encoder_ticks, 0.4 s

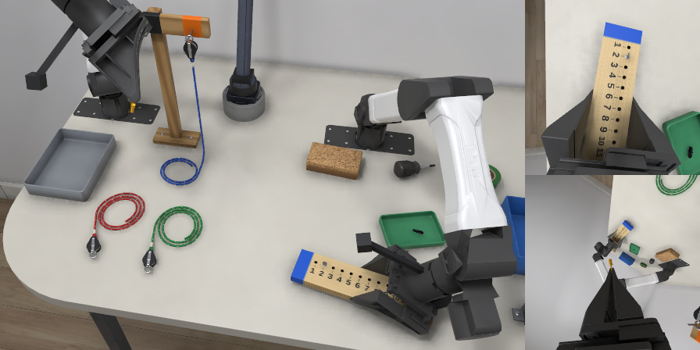R joints 26 -10 86 58 57 -83, 363 -86 312, 29 76 -58, -71 -23 -66, 1. L joints -16 46 74 77 63 58, 447 294 24, -12 -51 -85, -98 21 1, 60. Camera 895 204 767, -66 -12 -74, -17 99 0
2348,1937,3022,2712,2692,1107,1,1867,2575,2888,2920,2760,2706,60

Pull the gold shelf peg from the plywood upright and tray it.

2327,1957,2988,2806,2680,906,0,1866,2583,2901,2887,2742,2698,75
